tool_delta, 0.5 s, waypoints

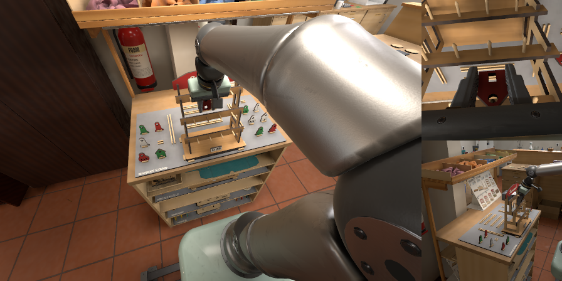R -14 330 425, -9 95 31, -96 0 -28, 33. Base. Camera 551, 0 76 64, 100 0 0

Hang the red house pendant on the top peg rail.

R486500505500501500467 B500499500
